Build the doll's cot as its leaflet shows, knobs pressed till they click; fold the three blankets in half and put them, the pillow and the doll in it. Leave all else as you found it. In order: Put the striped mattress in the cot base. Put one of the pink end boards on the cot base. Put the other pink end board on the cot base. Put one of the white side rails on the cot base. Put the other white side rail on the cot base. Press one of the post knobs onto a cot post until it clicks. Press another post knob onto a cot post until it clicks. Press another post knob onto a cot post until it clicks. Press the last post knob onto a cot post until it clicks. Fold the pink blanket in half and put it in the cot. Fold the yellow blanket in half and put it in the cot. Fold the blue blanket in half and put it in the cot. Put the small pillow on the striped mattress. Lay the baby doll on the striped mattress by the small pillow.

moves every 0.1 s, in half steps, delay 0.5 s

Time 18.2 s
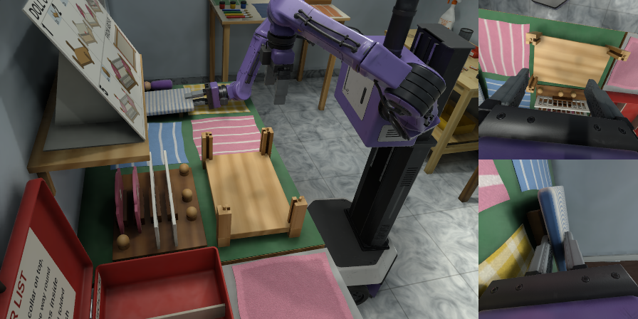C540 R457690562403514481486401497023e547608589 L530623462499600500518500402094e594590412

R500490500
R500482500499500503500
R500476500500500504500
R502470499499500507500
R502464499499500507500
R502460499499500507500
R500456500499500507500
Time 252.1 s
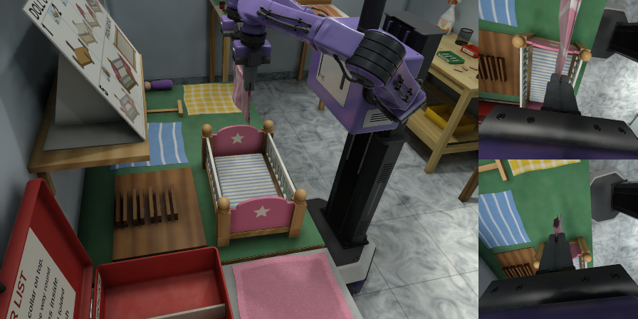C540 R506629521499600500598500520003e520589604 L515629474499600500598500520003e573576414

R527500434 L526500433
R528500434e493490438 L528500432
R528500432e495492437 L528500432
R528500432e497494436 L528500434
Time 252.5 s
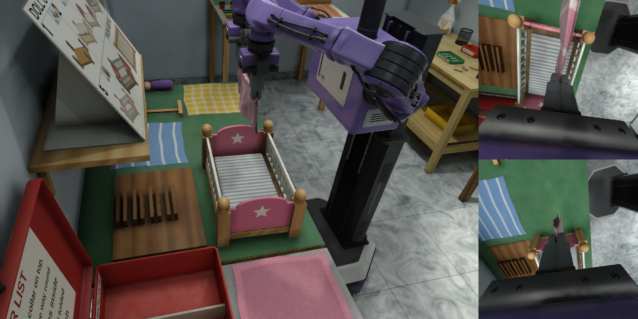C540 R509629511500600500598500520003e518586594 L519629464499600500598500520003e580578406

R528500432e501492436 L528500434
R526498433e503492436 L528500434
R527500434e506492437 L527500434
R527502436e507496439 L525502437
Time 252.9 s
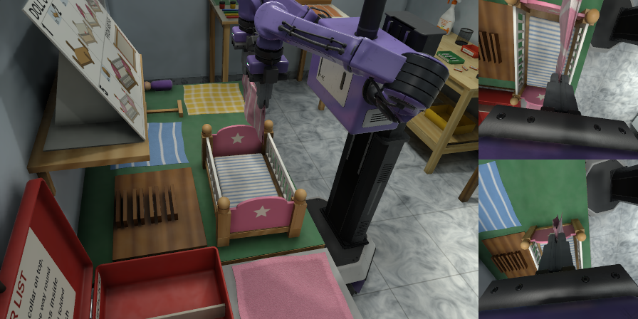C540 R514629499500600500598500520003e517584583 L524629451499600500598501520003e589580400

R527508441 L524508440
R525514446 L524514444
R525520450 L525520450
R523526456 L523526458
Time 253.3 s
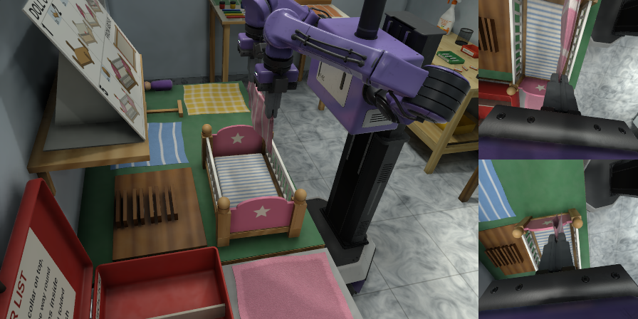C540 R519629487500600500598500520003e517582572 L528629440499600500598501520003e597584394

R521530463 L521530463
R518536471 L518536471
R517542478e493522479 L517540478
R513546484e489526485 L513544486
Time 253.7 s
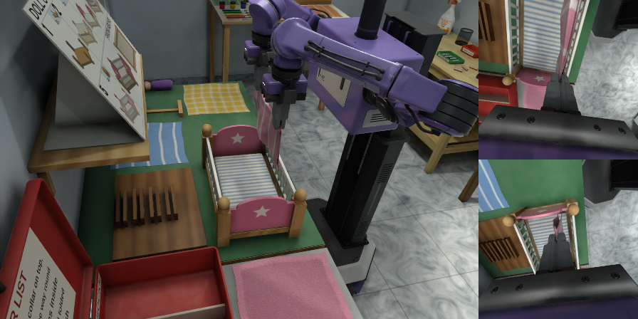C540 R523631478500600500598500520003e519582563 L532631431500600500598500520003e604589391

R511546489 L511546489
R508546492 L508546492
R507544495 L506544493
R504544498 L505544496
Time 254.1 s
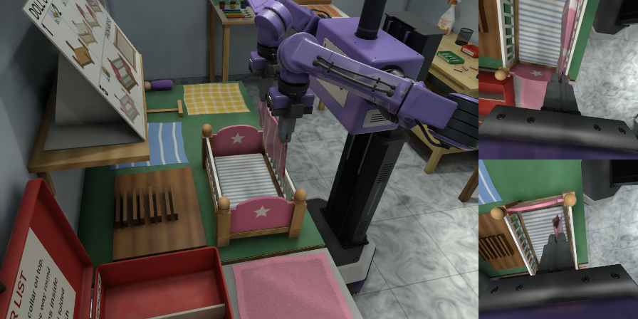C540 R526636473499600500598501520003e519584557 L535637426500600500598500520003e609594388

R502542499 L504542498
R500542500e488526498 L502542499
R501542502 L501542502
R503540501 L501540502
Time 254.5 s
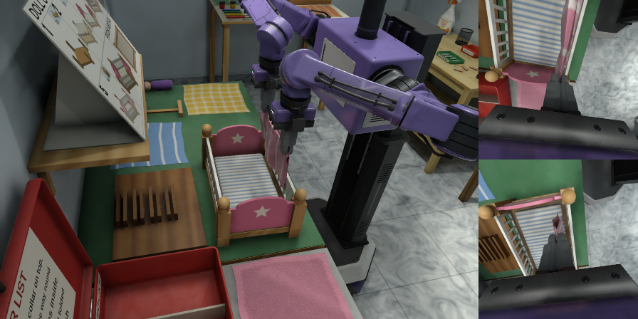C540 R527644472499600500598501520003e517588555 L537644424500600500598500520003e611598386

R501536502 L501536502
R502530499 L500530500
R500524500 L502524499
R500520500 L500518500
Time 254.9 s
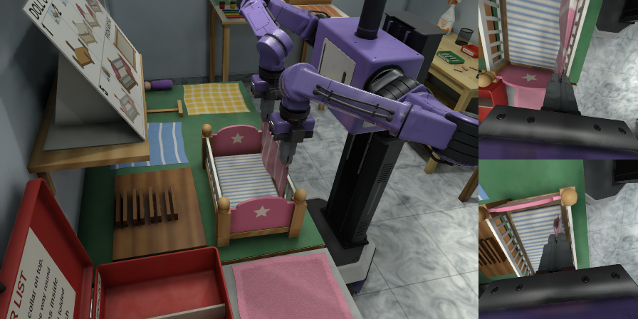C540 R527652471499600500598501520003e516592554 L537653424500600500598500520003e612601386

R500514500 L501514502
R501508502
hold
hold
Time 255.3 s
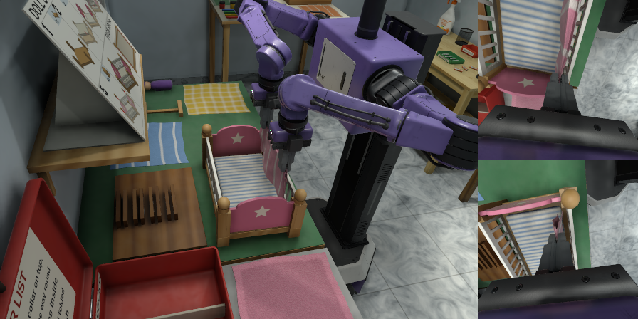C540 R528657471499600500598501520003e515594554 L537657424500600500598500520003e612603385

R500500500 L500500500
hold
hold
hold
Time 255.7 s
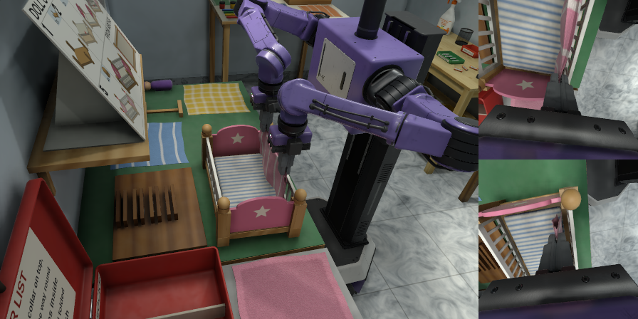C540 R528659472499600500598501520003e515595554 L537659424500600500598500520003e612603385

hold
hold
R498502501500502500500 L500502500
R497506499 L497506499
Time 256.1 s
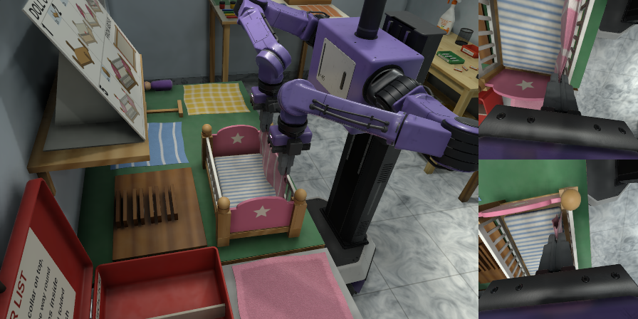C540 R528659471499600500598501520003e515595554 L537659424500600500598500520003e612603385

R496508500 L496510500
R495510498 L493510499
R493512499 L493512499
R493512499 L493512499
R493514499 L493512499500502500500
R494514500499500498500e494516500 L493512499
R494514500e494514502 L493512499
